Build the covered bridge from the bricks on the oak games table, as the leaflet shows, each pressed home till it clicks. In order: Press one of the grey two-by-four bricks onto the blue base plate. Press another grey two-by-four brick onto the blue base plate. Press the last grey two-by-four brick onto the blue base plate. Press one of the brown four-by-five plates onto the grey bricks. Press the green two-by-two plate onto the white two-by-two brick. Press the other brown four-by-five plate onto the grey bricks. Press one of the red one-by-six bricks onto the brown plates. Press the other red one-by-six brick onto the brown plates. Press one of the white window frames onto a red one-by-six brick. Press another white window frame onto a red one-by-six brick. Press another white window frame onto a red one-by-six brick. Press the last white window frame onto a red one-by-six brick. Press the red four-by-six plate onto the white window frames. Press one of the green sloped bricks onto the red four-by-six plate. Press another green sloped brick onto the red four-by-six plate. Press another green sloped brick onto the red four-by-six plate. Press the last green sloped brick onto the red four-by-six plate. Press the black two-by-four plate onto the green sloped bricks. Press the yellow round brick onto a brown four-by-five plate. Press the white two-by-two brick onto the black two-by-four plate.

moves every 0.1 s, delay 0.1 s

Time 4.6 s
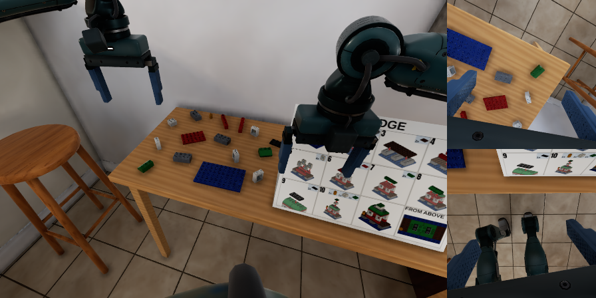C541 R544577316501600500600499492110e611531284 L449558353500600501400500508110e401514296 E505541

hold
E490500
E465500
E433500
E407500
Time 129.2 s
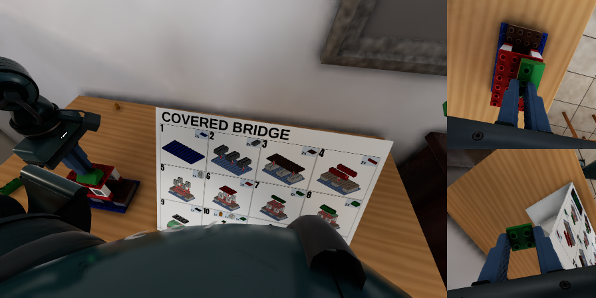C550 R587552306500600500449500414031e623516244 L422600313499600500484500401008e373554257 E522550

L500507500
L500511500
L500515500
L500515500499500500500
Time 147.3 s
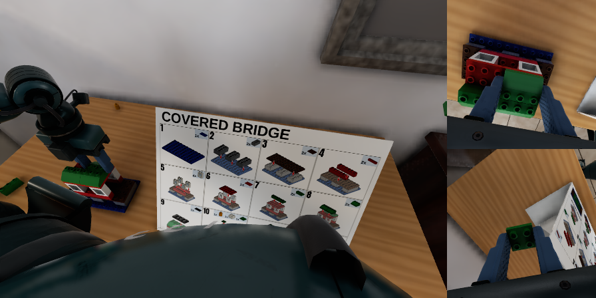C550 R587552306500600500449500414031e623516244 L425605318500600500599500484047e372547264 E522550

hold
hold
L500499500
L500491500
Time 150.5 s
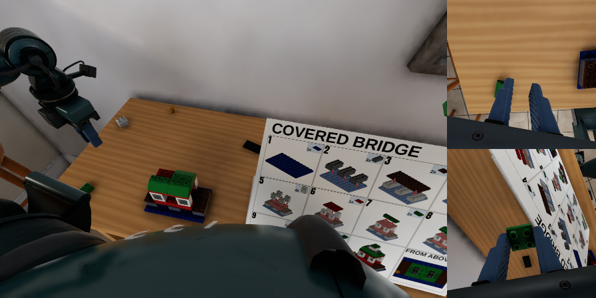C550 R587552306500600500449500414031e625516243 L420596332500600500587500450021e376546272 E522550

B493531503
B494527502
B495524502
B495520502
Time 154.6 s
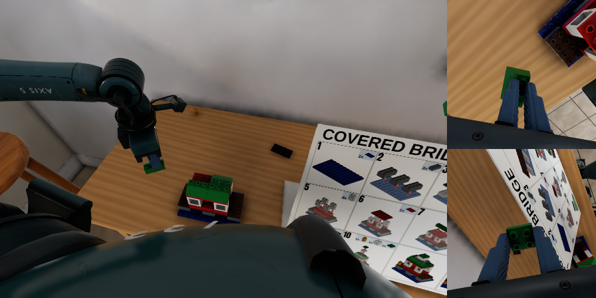C550 R587552306500600500449500414031e623516244 L463602320500600500529500404008e388538303 E522550

L558473477499533499500e555474542
L550483478500528499500
L539494483500522500500
L522504491499512500500
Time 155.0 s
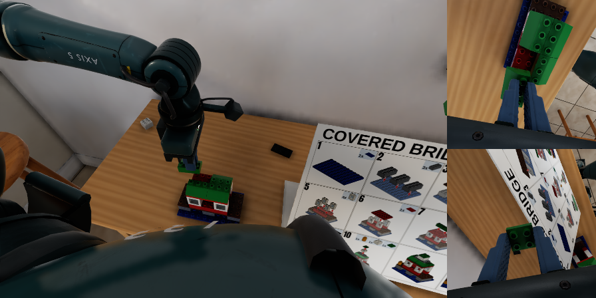C550 R587552306500600500449500414031e623516244 L485593311500600501486500401008e410528321 E522550

L508508497
L500506500500500499500
hold
hold
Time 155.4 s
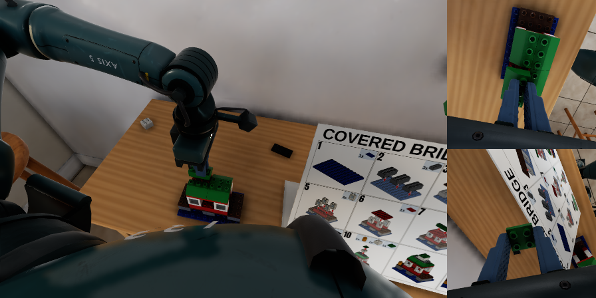C550 R587552306500600500449500414031e623516244 L489595310500600500478500402008e417528325 E522550

hold
L500506500
L499511500501499500500
L500513499
L500511499
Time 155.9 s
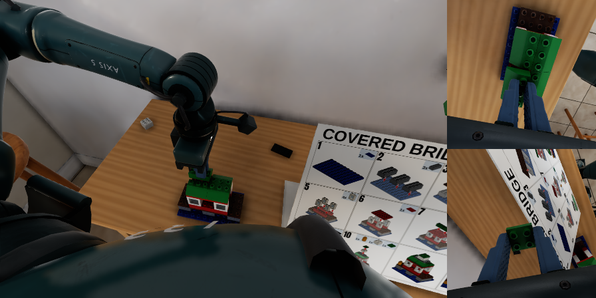C550 R587552306500600500449500414031e623516244 L489597310500600500479500402008e417529325 E522550

L500509499
L500507500
L500506500
L500506500
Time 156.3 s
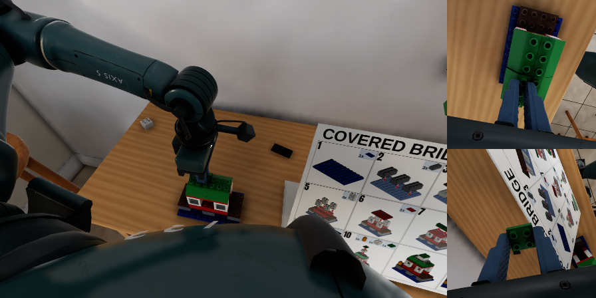C550 R587552306500600500449500414031e623516244 L489601310500600501479501402008e417531326 E522550

L500504500
L500502500
L500501500
hold
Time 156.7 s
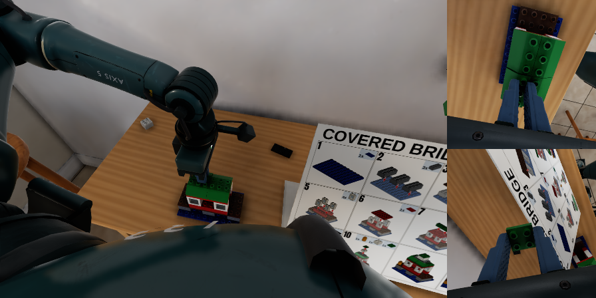C550 R587552306500600500449500414031e623516244 L489601310500600501479501402008e418531326 E522550

hold
L500501500499500500510
L500501500499500500507
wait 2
L500499500
L500496500
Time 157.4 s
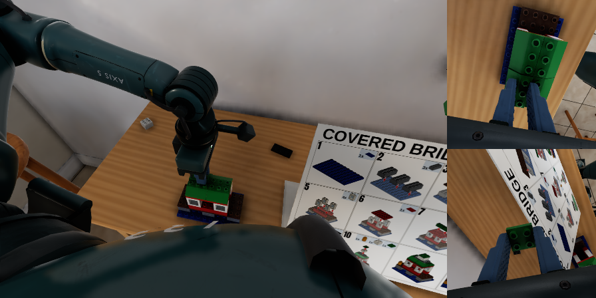C550 R587552306500600500449500414031e623516244 L489601310500600500479500402015e417531326 E522550

L499495505
L497497513
L496499514500500500485
L497500508
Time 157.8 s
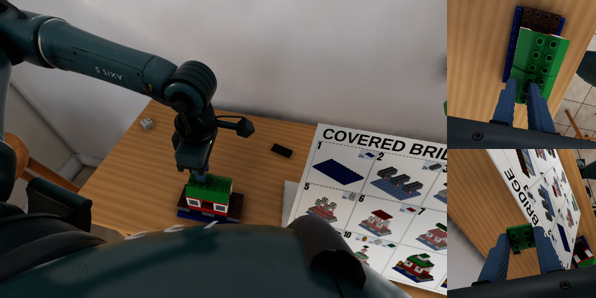C550 R587552307500600500449500414031e623516244 L489600312500600500479500402015e416531325 E522550

hold
hold
hold
hold
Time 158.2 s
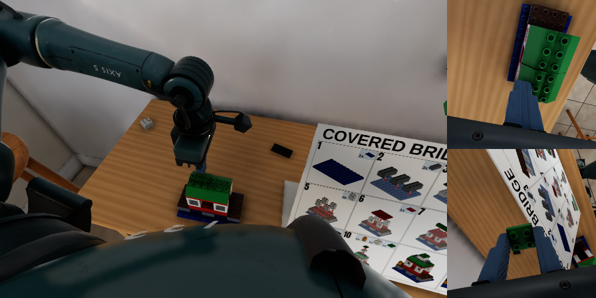C550 R587552306500600500449500414031e623516244 L488600314500600500479500402000e415531324 E522550

L501505500
L501514500
L500515500
L499510500
L499504499500500501500e502498501
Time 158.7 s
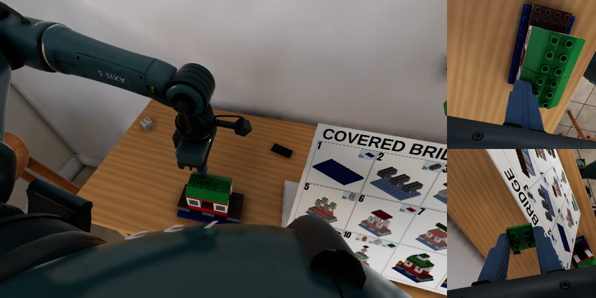C550 R587552307500600500449500414031e623516244 L488602314500600500479500402000e415532325 E522550

L499494500e501493500
L499490500
L500492500
L500497500
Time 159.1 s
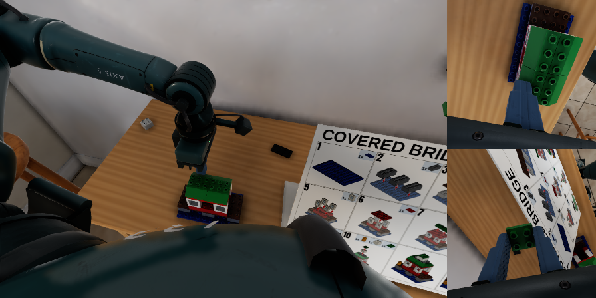C550 R587552306500600500449500414031e623516244 L488601314499600500479500402000e416531325 E522550

hold
hold
L515503509500502500537
L531506520500505500500
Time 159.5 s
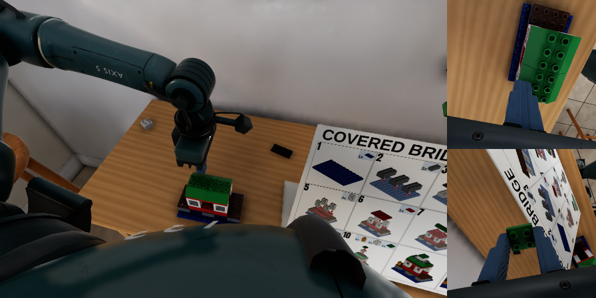C550 R587552307500600500449500414031e623517244 L488600314499600500479500402000e416531325 E522550

L544509528500507500500
L551510532500507499500
L554510534500508499500e552506512
L554510535500508500500e553506508
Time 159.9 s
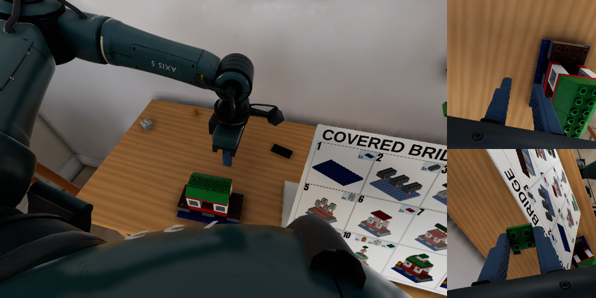C550 R587553306500600500449500414031e623517244 L507604326499600500470500405031e432533331 E522550

L554510534501508500500e554508504
L554511535501509499500e553511500
L554512535500509499500
L552515533500508499500
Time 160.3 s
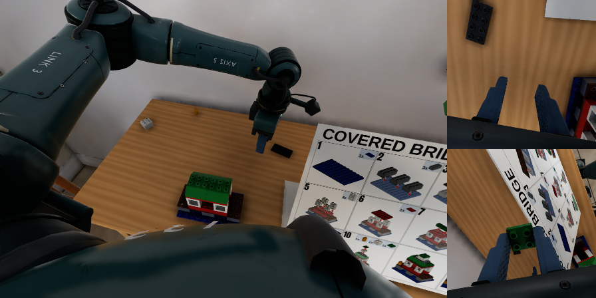C550 R587552306500600500449500414031e623516244 L529608341499600500458500409037e454535333 E522550

L545524528501508499500
L534532523501507499500
L520531514501505500500
L508524506
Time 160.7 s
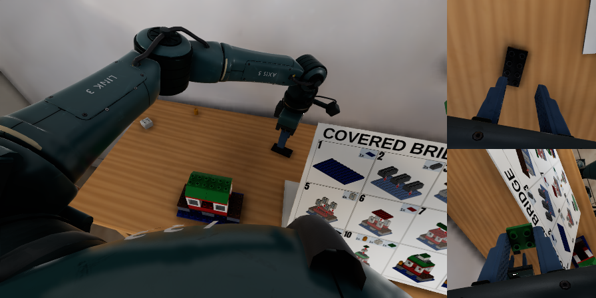C550 R587551306500600500449500414031e623516244 L546618351499600499449499414037e476544328 E522550

L501513502501501499500
hold
hold
L500500500
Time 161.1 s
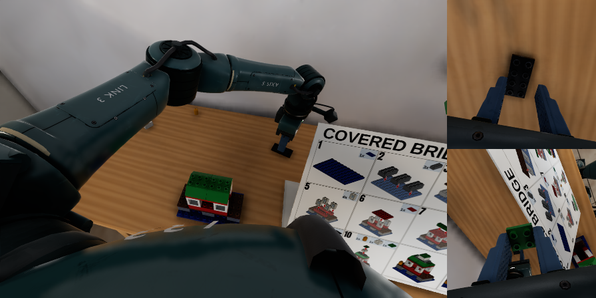C550 R587552306500600500449500414031e623516244 L547622352500600500448500415037e479548327 E522550

L500501500
L501504502
L501508503500499500500
L501511503
L501511501
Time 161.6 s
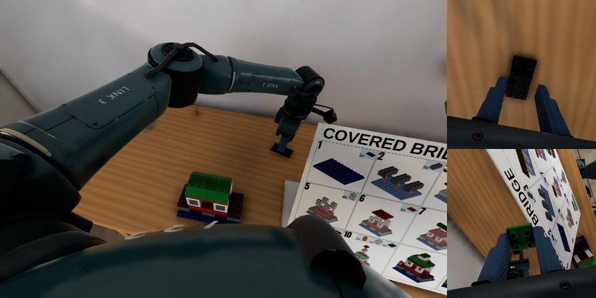C550 R587552306500600500449500414031e623516244 L548624353500600500448500414037e480550326 E522550

L500509500
L500508500500500500463
hold
hold
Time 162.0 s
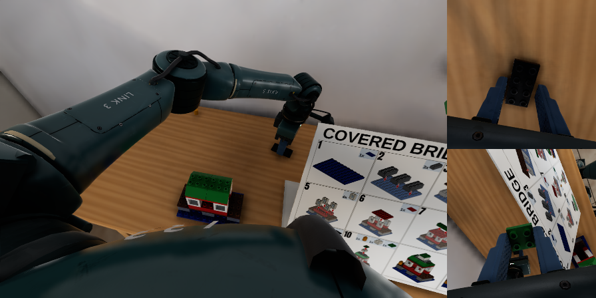C550 R587552306500600500449500414031e623516244 L548628353500600500449500414036e481552325 E522550

hold
L500500500
hold
L499498500
L494487497500499500500
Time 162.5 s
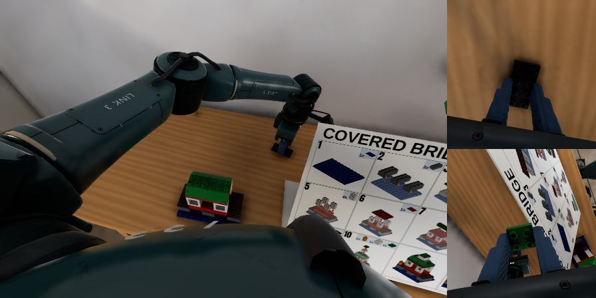C550 R587552306500600500449500414031e623516244 L548629353500600500449500414024e481552325 E522550

L487476494500497500500
L472471487500495500500
L459471480499494500500
L449472476499493500500
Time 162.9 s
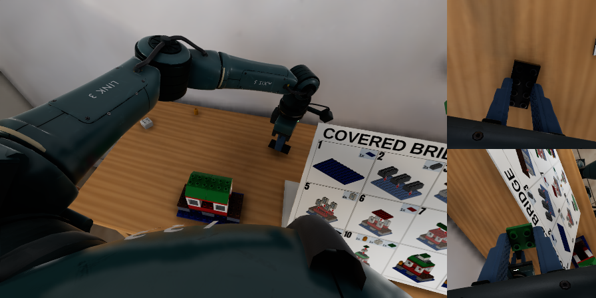C550 R587552306500600500449500414031e623516244 L542621350500600501452501412024e472546330 E522550

L445473473499492501500
L444474472499492501500
L443473471499492501500
L446474467499493501500e446481493
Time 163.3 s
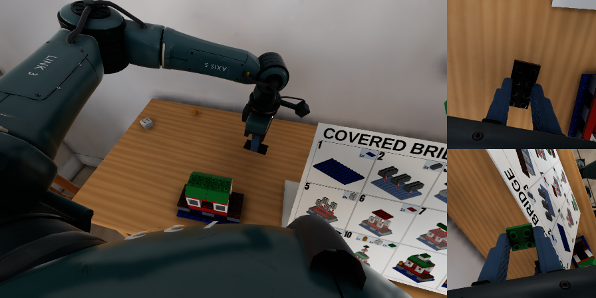C550 R587552306500600500449500414031e623516244 L520609340500600501461501408024e447536333 E522550

L452474461499493501500e451480489
L460475454500492501500
L467477447500492501500
L477485452499493500500
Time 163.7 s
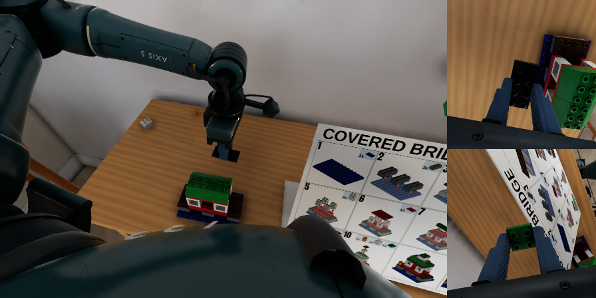C550 R587552306500600500449500414031e623516244 L500598324500600501472501404024e427529329 E522550

L483497460499494501500
L491505476
L497508490
L500507498
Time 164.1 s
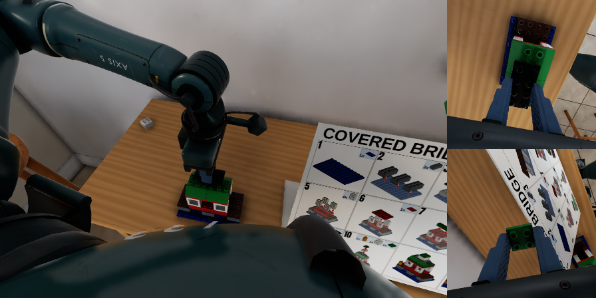C550 R587552307500600500449500414031e623516244 L493595307500600501479501402024e422527327 E522550

hold
hold
hold
L500502499500499499500
L500504498
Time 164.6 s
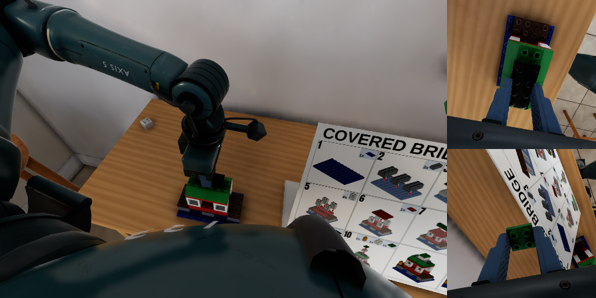C550 R587552306500600500449500414031e623516244 L493597307499600500479500402024e422528327 E522550

L500506498
L500507499
L500510500
L500514500
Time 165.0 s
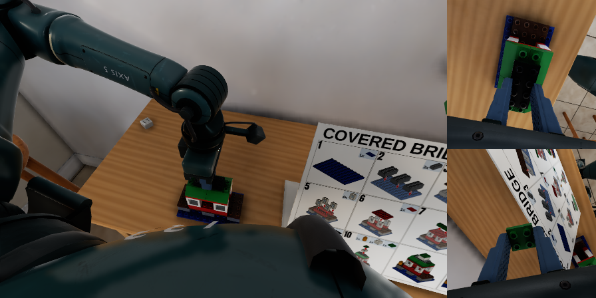C550 R587552307500600500449500414031e623516244 L493599306500600500480500402025e422529327 E522550

L500513500
L500510500499500500500
L500505500
L500501500
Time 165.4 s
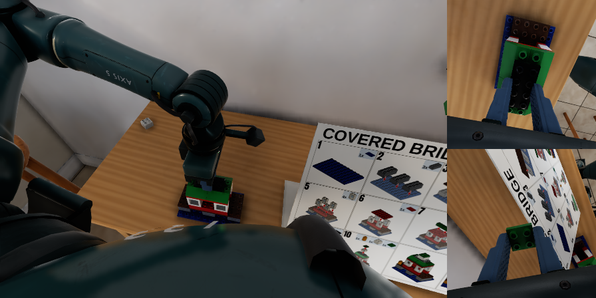C550 R587552307500600500449500414031e623516244 L493600307500600501480501402025e422530328 E522550

L500500500e500496500
hold
hold
hold
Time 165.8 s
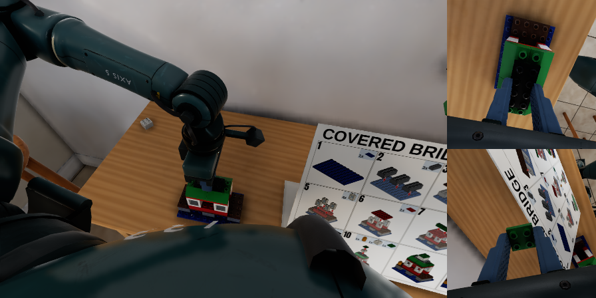C550 R587552307500600500449500414031e623516244 L493601306500600500480500402024e422530328 E522550

L500500500500500500510
L500500500500500500507
hold
hold
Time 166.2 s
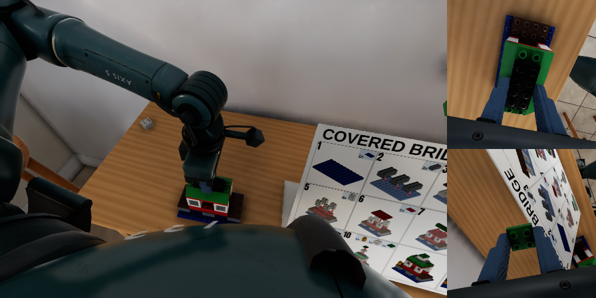C550 R587552306500600500449500414031e623516244 L493601306500600501480501402034e422530328 E522550

L500498500
L500489500
L499481504500502500497
L496483521501510500500
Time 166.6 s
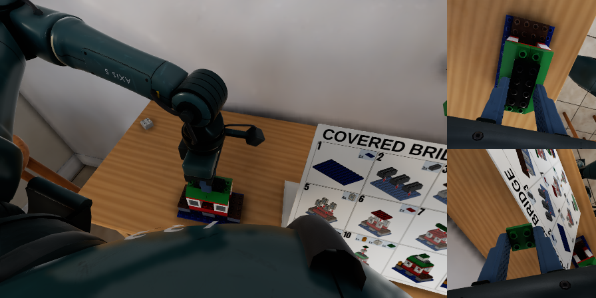C550 R587552306500600500449500414031e623516244 L493599306500600500480500402031e422529327 E522550

L491492541502518500500
L488503557502524500500
L486511563503526501500
L486515565503527501500e490507496
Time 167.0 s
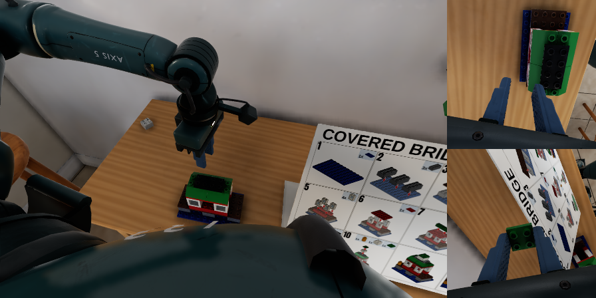C550 R587552306500600500449500414031e623516244 L490595321501600502459502409028e415529324 E522550

L486517565503528502500
L486517566504528502500
L485517567504528502500
L486517566504528502500
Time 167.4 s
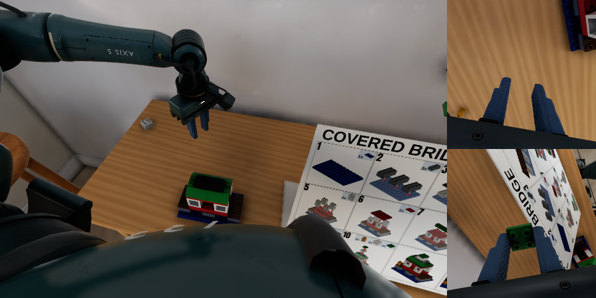C550 R587552306500600500449500414031e623516244 L483602348500600506427504432028e413533324 E522550

L486517566504528502500
L487517566504528503500
L487517566504528503500
L488519562504526503500e529512511
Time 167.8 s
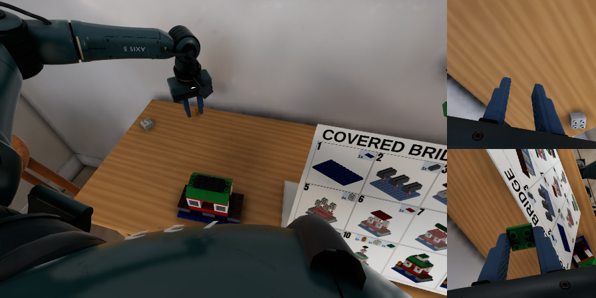C550 R587552306500600500449500414031e623516244 L477609376500599511406504466028e418537327 E522550

L489521556504524503500
L494522537503518503500
L498520517502510502500
L501512506
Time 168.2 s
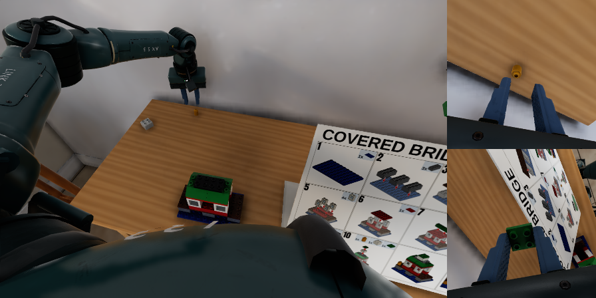C550 R587552306500600500449500414031e623516244 L472617397500599514400500498028e430543330 E522550

hold
hold
hold
hold
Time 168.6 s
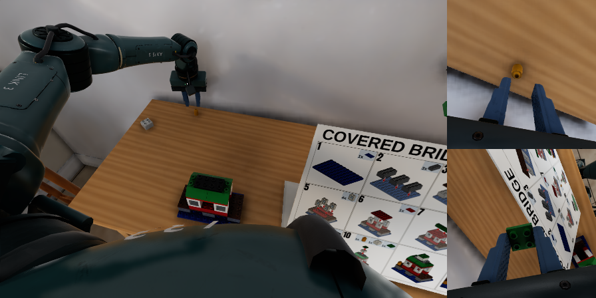C550 R587552306500600500449500414031e623516244 L472620399500599515400500501028e431545331 E522550

L504505499500501499500
L507510499500502499500
L506515499
L502515500
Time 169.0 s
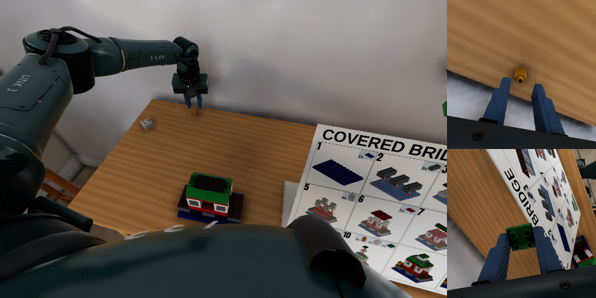C550 R587552306500600500449500414031e623516244 L474623399501599515400500503028e432546331 E522550

L500513500
L500510500499500500472
L500505500
L500502500500500500500
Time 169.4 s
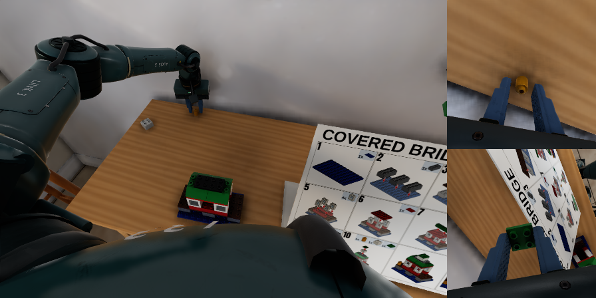C550 R587552306500600500449500414031e623516244 L474628399501599515400500503023e434549331 E522550

hold
hold
hold
L500499499500499500500
L504490493499494500500
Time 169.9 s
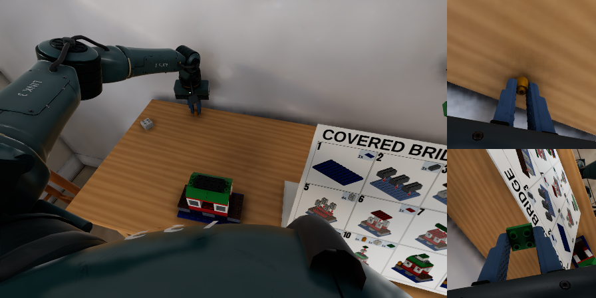C550 R587552306500600500449500414031e623516244 L474628399501599515400500503014e434549331 E522550

L510480484499487499500
L522479467498476499500
L531485451497467499500
L537491442496463499500
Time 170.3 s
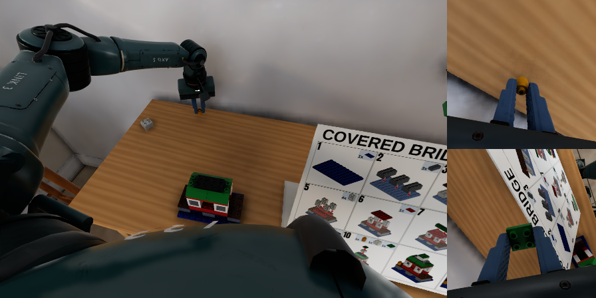C550 R587552306500600500449500414031e623516244 L481621389499599513403501478014e431545331 E522550

L537493441497462499500e506488502
Re500499499 L538494440497461499500e513489503
L538494441498461500500
L536495441498462501500
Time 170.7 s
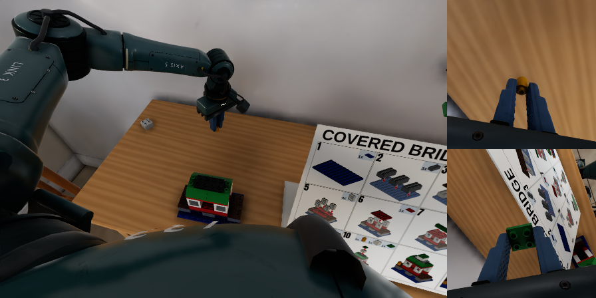C550 R587552306500600500449500414031e623516244 L496618365495600507428501431014e433540332 E522550

L535494439498461501500
L529494436499461501500
L521494434500462502500
L512494432500462503500e517495501
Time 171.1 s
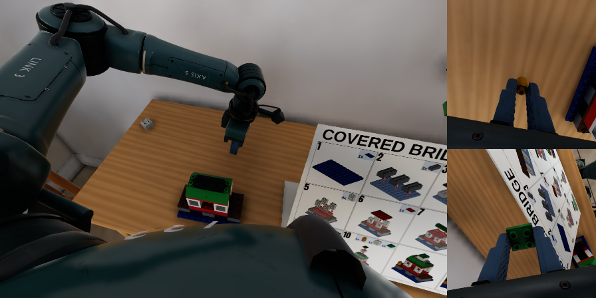C550 R587552306500600500449500414031e623516244 L509616339491600502475499403014e442538333 E522550

L505495433500462503500e517495500
L501499443500467503500
L499504455500475503500
L500506474500485502500
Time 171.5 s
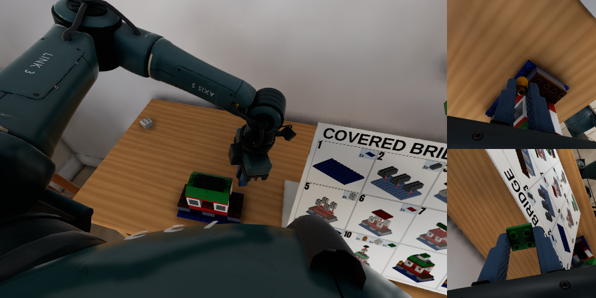C550 R587552306500600500449500414031e623516244 L512614313487599497524500403014e449536333 E522550

L500509491
hold
L500503501
L500500501
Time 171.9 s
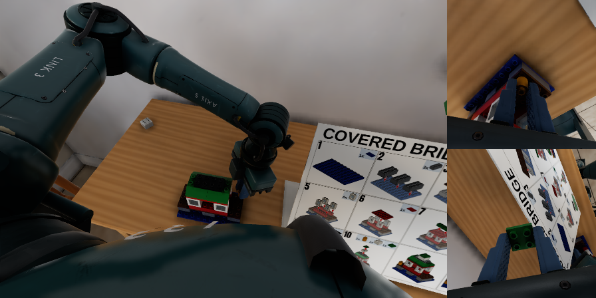C550 R587552306500600500449500414031e623516244 L512616308486599495532500405014e452538333 E522550

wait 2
L500502500
L499505500
L499507500
L500506500
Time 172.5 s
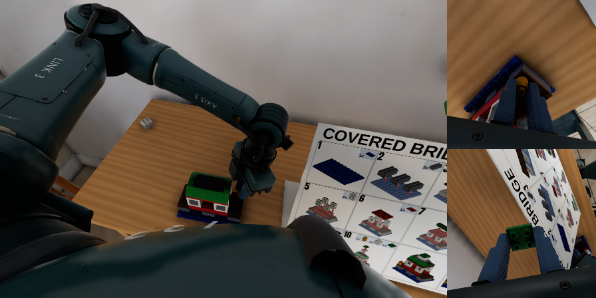C550 R587552306500600500449500414031e623516244 L511617309486599495532500405014e452539333 E522550

L500505500
L500507499
hold
hold
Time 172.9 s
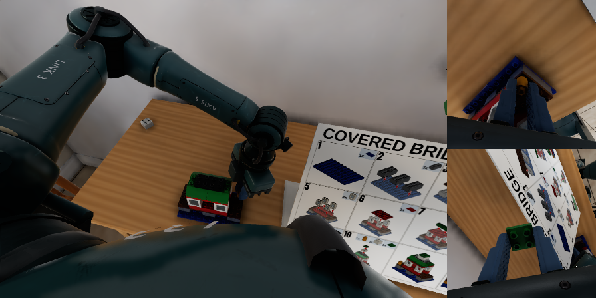C550 R587552307500600500449500414031e623516244 L512618309486599496532501405014e452539333 E522550

L500506500
L500505500
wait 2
L500502499
L500500499
L500499499
hold
